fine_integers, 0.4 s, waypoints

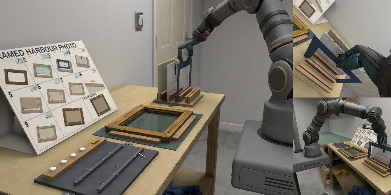R 453 -365 161, 0 0 -100, 100 0 0, 0, tips 13 34 105, 18 44 105, 4 44 105. Base. Camera 114 805 352, 39 -88 -27, -91 -40 0
45337,-36457,16108,-22215,-22199,-16,0,1271,3434,10451,1813,4384,10508,373,4445,10526,0,0,0

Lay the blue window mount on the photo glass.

45386,-32807,19496,-22211,-22195,-14,0,1771,6734,8451,1613,2184,9308,373,3245,9826,17,-10,-4
